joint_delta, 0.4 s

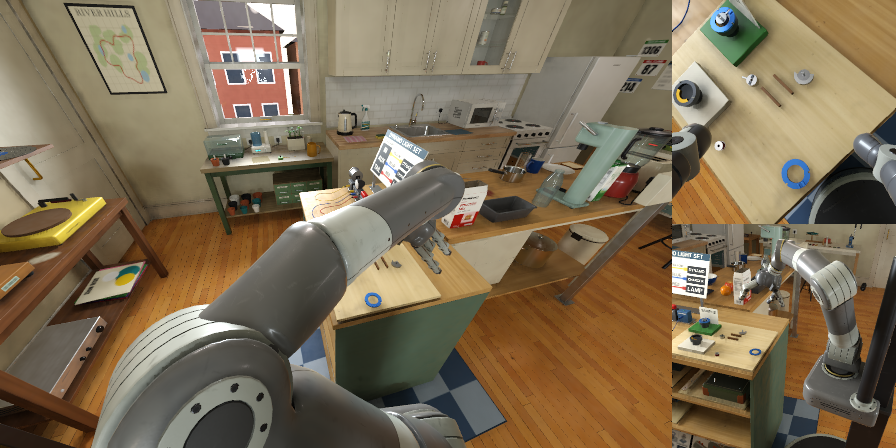R joints -90 41 -129 125 33 71 55, 486 -88 266, 53 -12 -84, -59 -76 -26, 116, tips 0 -71 176, 30 125 157, 0 68 178, -30 125 157. Torso joints 683. Base. Camera 4 148 684, 80 -8 -59, -10 -99 0

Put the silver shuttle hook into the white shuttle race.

R499488507495497508496501t500500499i500500500m500501500r500500500 B500500500
